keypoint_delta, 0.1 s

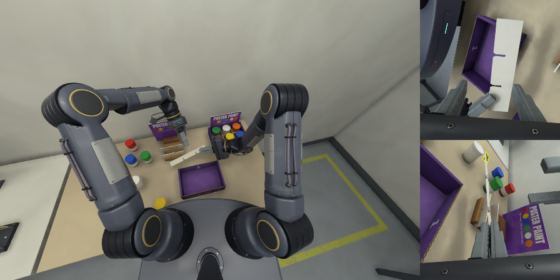R -41 635 374, -92 38 8, -29 -82 49, 2. L -125 558 378, 30 82 -49, -43 58 70, 66. Base. Head -1 55. Camera 788, 0 82 57, 100 0 0

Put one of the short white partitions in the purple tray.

R501497494502503504504511500 L498507500509483481476531531 B500500500
